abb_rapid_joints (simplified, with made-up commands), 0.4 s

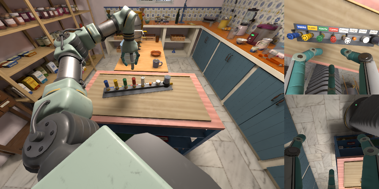R joints 108 69 -85 112 -128 138 83, 396 -381 268, 0 0 -100, 0 100 0, 142, tips 0 -82 147, 71 41 147, -71 41 147. L joints 109 63 -94 83 -131 131 -34, 489 460 256, 0 0 -100, 99 -13 0, 55, tips 0 36 147, 31 -18 147, -31 -18 146. Torso joints 357. Base. Head 39 46. Camera 88 50 572, 54 43 -73, 62 -78 0
T_ROB_R: MoveAbsJ [108.2,69.5,-84.8,112.3,-127.5,137.8,83.2], v10, fine, tool0;
T_ROB_R: g_MoveTo 142.1;
T_ROB_R: Set_thumb [0.0,-81.8,146.7];
T_ROB_R: Set_index [70.7,40.8,146.7];
T_ROB_R: Set_middle [-70.7,40.8,146.7];
T_ROB_L: MoveAbsJ [109.0,63.0,-93.6,83.3,-130.6,131.0,-34.4], v10, fine, tool0;
T_ROB_L: g_MoveTo 55.3;
T_ROB_L: Set_thumb [0.0,35.8,146.7];
T_ROB_L: Set_index [31.1,-17.5,146.5];
T_ROB_L: Set_middle [-30.7,-17.9,146.5];
Set_torso [357.5];
Set_base [0.0,0.0,0.0];
Set_head [38.6,46.4];

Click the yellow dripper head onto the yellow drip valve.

Stop;
